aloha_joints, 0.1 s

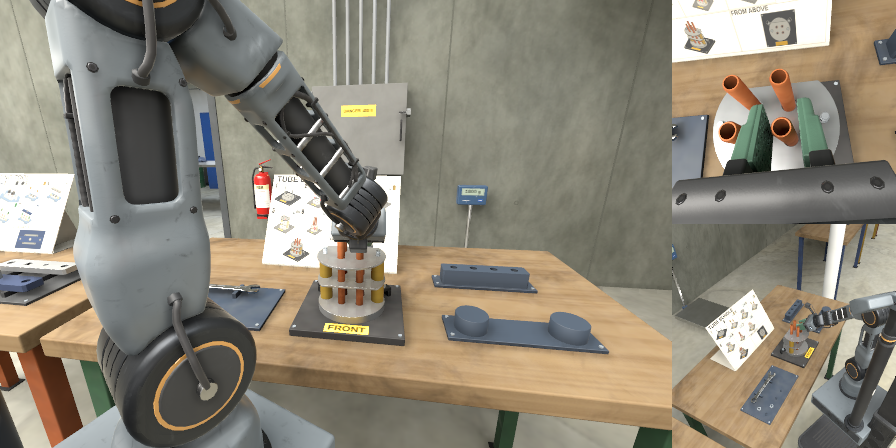R joints 13 -6 141 99 31 56, 466 2 190, 77 34 -54, 41 -91 0, 26. Torso joints 484. Base. Camera -77 -261 392, 83 49 -28, 50 -86 -1
[0.234, -0.102, 2.453, 1.734, 0.542, 0.984, 0.28, 0.484, 0.000, 0.000, 0.000]

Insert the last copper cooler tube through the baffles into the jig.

[0.233, -0.102, 2.454, 1.735, 0.542, 0.983, 0.28, 0.484, 0.000, 0.000, 0.000]
